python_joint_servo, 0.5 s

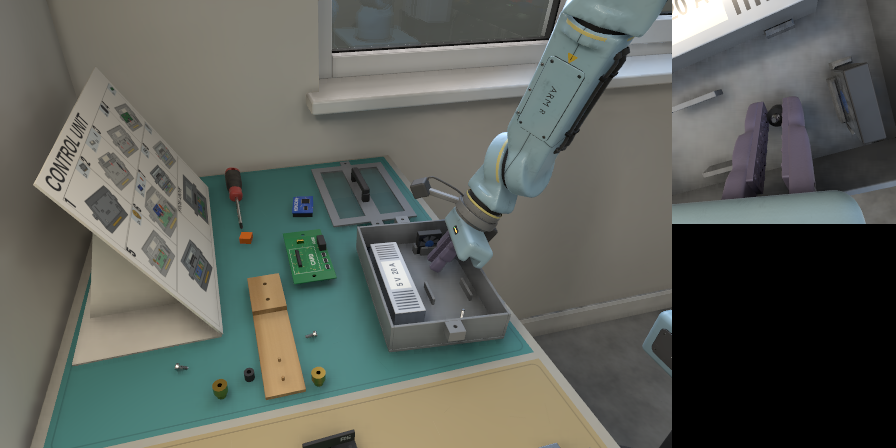R joints 27 40 -22 129 109 36 30, 430 -299 29, 48 -12 -87, -25 -97 -1, 12. Torso joints 516. Base. Camera 739 226 495, -21 -80 -57, -97 25 1
arm.servo_j([0.472, 0.706, -0.388, 2.248, 1.900, 0.630, 0.517])
arm.gripper.move(0.012)
torso.move(0.516)
base.move(0.000, 0.000, 0.000)

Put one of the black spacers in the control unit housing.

arm.servo_j([0.469, 0.721, -0.392, 2.247, 1.914, 0.643, 0.500])
arm.gripper.move(0.009)
